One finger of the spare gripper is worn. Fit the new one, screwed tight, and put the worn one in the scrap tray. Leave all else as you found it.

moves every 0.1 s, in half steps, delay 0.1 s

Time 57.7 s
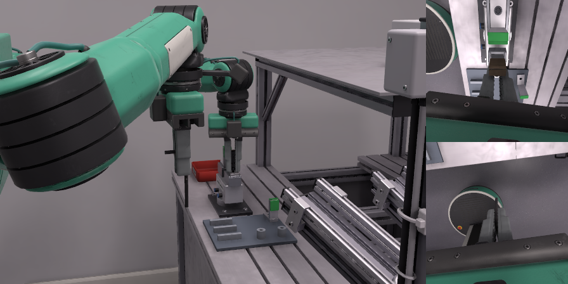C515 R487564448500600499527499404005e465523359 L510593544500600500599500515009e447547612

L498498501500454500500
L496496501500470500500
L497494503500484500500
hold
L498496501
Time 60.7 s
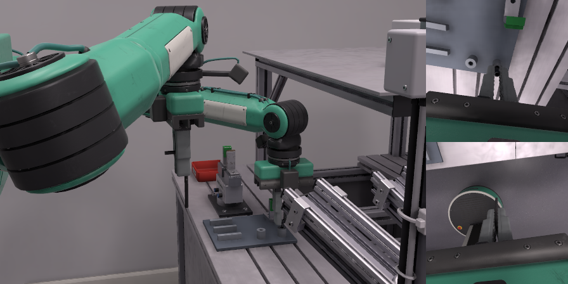C515 R487565447500600499527499404005e465523359 L534611506500600500598500521009e465553568

L498508501
L496502501500500500511
hold
hold
hold
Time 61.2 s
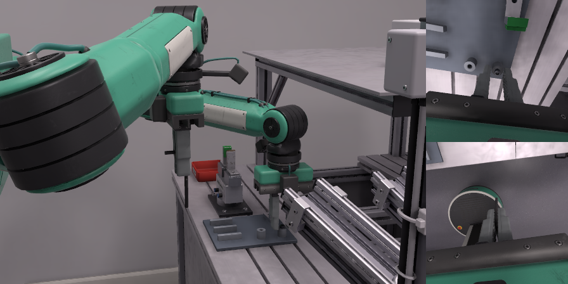C515 R487565447500600499527499404005e465523359 L534612506499600500598501521020e465554568

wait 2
L499486502500500500516
L495472505e501482504
L484454525e498472532
L471442552
L457434576
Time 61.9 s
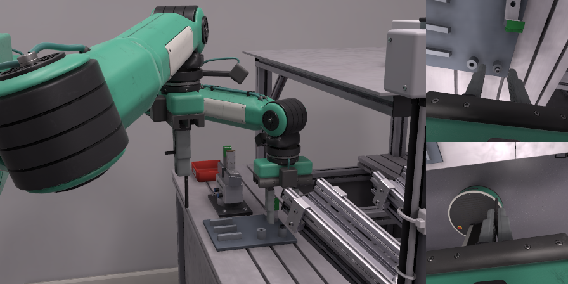C515 R487565447500600499527499404005e465523359 L532606509500600500598500521036e464549575

L448432589
L445432594
L445432596e461470598
L445432596
L445434594
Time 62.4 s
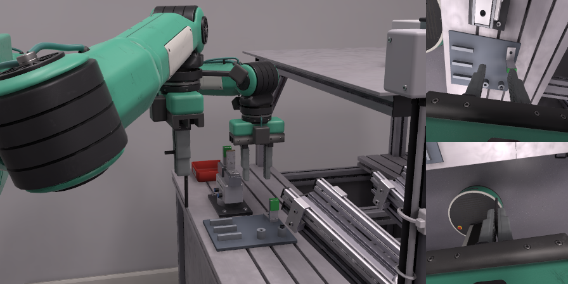C515 R487565447500600499527499404005e465523358 L519589532500600500598500521036e455543601

L451440584
L458452572
L471476552
L482500532
L491508513
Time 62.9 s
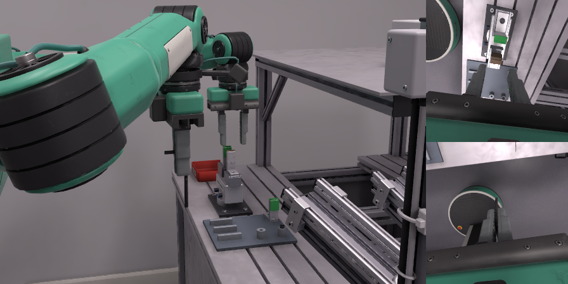C515 R487564448500600499527499404005e465523358 L509578549500600500598500521036e446540615

hold
L496498501
hold
L499502502499500498494
L498520501
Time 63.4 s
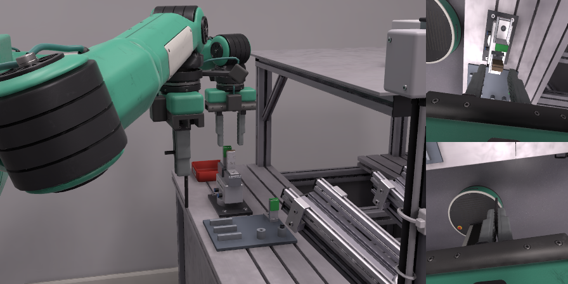C515 R487565447500600499527499404005e465523358 L508580550500600500598500521030e445540616

L498540501500502500500e498518501
L498546501e498518501
L498540501
L496524501
hold
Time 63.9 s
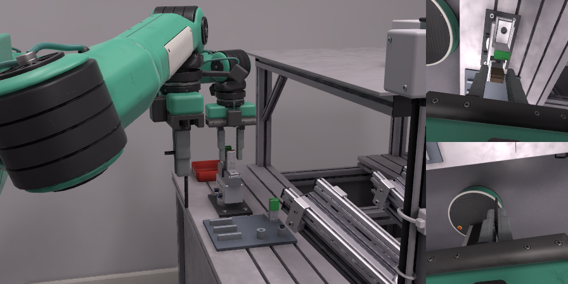C515 R487565447500600499527499404005e465523358 L508589550499600500598501520030e445544616

hold
L498498501500500500470
hold
hold
hold
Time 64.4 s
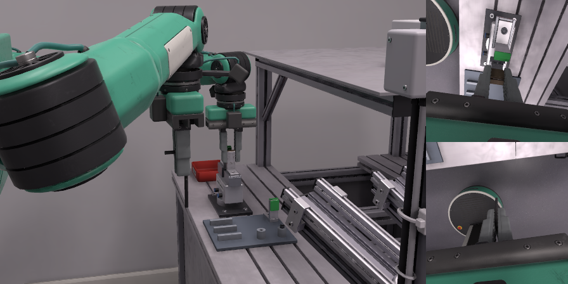C515 R487565447500600499527499404005e465523358 L508589550499600500598501520020e445545616

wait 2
L499476502
L497450505
L493416521
L487402543
L481428582e460466544
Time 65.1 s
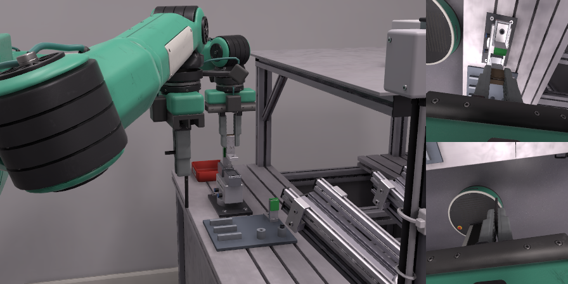C515 R487565447500600499527499404005e465523358 L508575554500600500598500521020e443538618

L475474613e439490564
L472522626e426514570
L474548625e424528564
L474562623500500500500e425528558
Re501496502 L475562621
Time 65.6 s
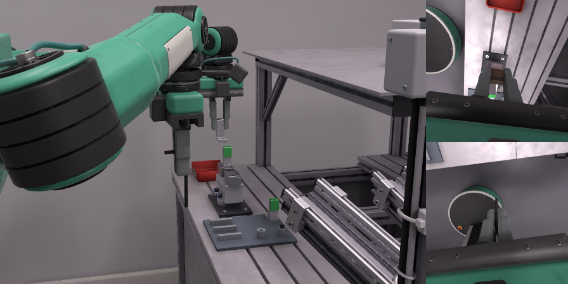C515 R487565448500600499527499404005e465523358 L501580585500600500598500520020e425540634

L475562619
L476558617
L476556608
L479548591
L485542560
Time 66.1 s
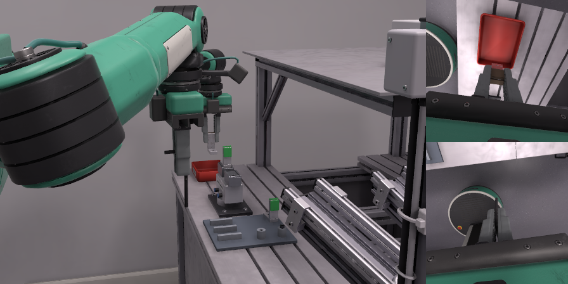C515 R487564448500600499527499404005e465522358 L495595613500600499598501521020e408546644

L492536531
L497522511
hold
hold
hold
hold
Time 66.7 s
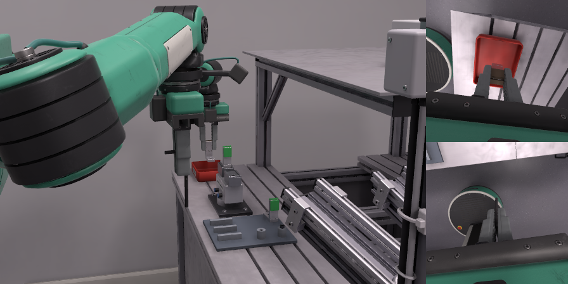C515 R487564448500600499527499404005e465522358 L494600617500600500598500520020e406548644

hold
L499498496
hold
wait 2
L498520501
L498540499
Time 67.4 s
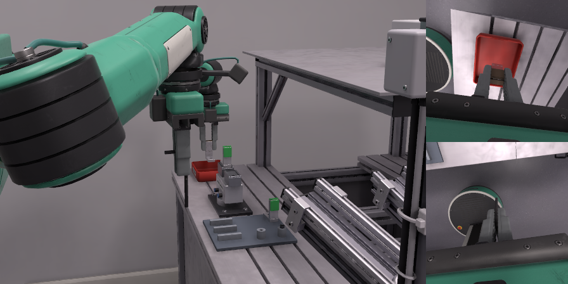C515 R487564448500600499527499404005e465522358 L494600617500600500598500520020e406548644

L498546499e501512498
L498536499
L498526501
L498518499
L498508501
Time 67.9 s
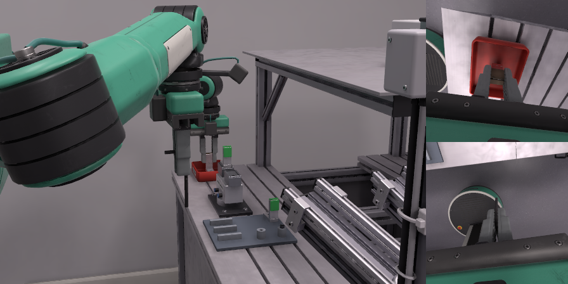C515 R487564448500600499527499404005e465522358 L494610617500600500598500520020e406551644

L498502501502500499515
L498498501502500499512
L498498499
hold
hold
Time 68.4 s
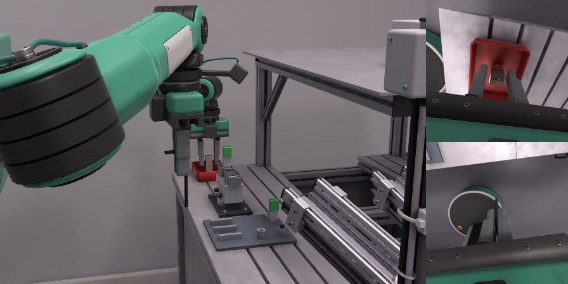C515 R487564448500600499527499404005e465522358 L494611617500600500598500520032e406551644

hold
L498474499
L499448498500500500504
L503426489499510498500
L509420471500526500500
L522436436500560500500e547476481
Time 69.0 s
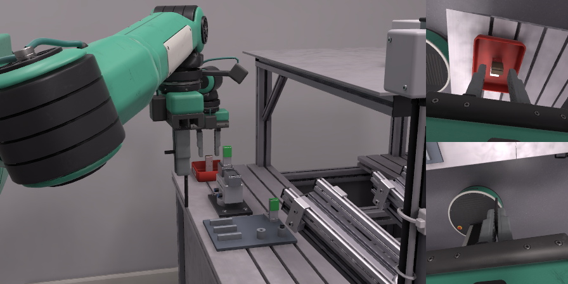C515 R487564448500600499527499404005e465522358 L495600615500600500599500516036e407547644

L536462403500590500500e572484466
L543480385500606500500e580492457
L543488385500608500500
L543492385500608500500
L542492387500608500500
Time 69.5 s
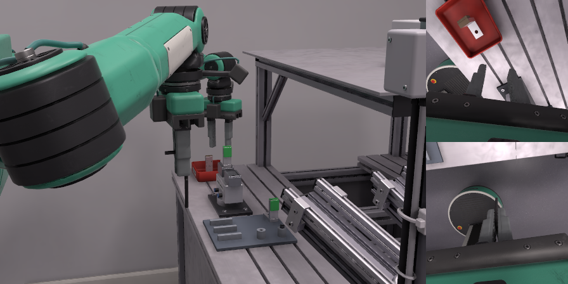C515 R487565448500600499527499404005e465522358 L505593590500600500578500438036e426545633

L541492385500610500500e583492432
L542492387502608499500
L541492385499608498500
L541494385499608498500
L542494387500608500500e569490411
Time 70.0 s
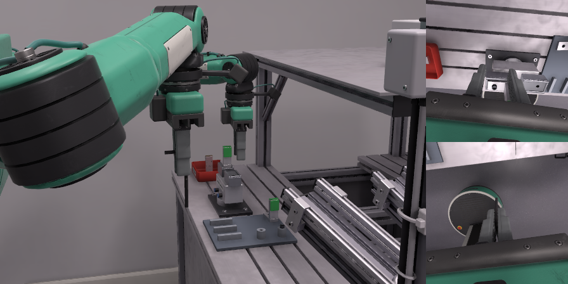C515 R487565447500600499527499404005e465522358 L518591557500600500482500402036e446544615

L542492387500608500500e565486405
L542492387499608498500e562490400
L539498392499604498500e553494400
L533516408499588498500
L525536431499568498500
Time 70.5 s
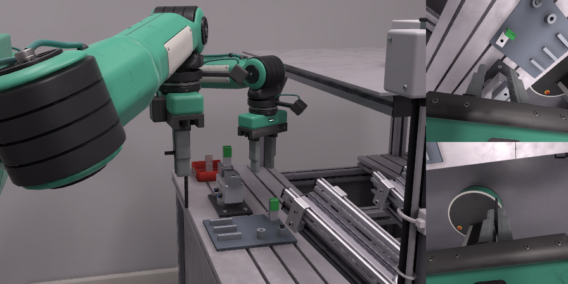C515 R487565447500600499527499404005e465522358 L528591531499600500414499449036e460541591

L513546463499540498500
L505542486499518498500
L499524498
hold
hold
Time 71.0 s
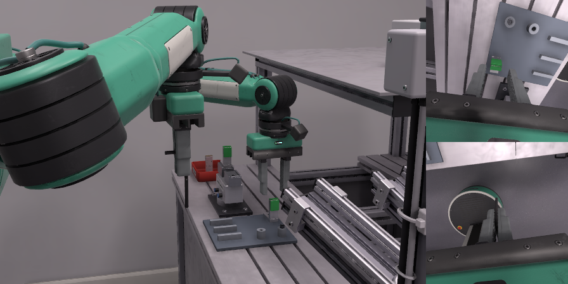C515 R487565448500600499527499404005e465522358 L531600524500600500404500472036e462546585

hold
L497498503
hold
L499510502500498500494
L499530504500496500500
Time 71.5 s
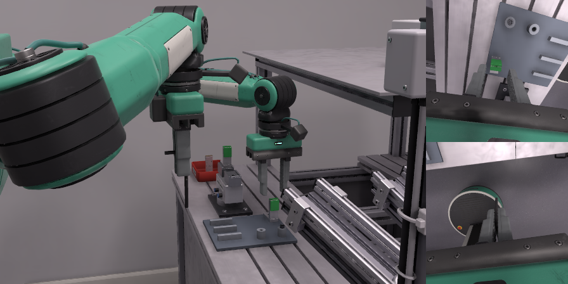C515 R487565447500600499527499404005e465522358 L531601524500600500404500471029e462546586

L499544504
L499544502500498500500
L498532501
L498516501
hold
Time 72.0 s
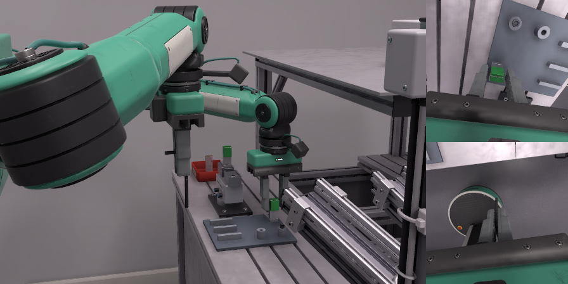C515 R487565447500600499527499404005e465522358 L531610524500600500405500470030e461551585

hold
L496496501500500500470
hold
hold
L499498502
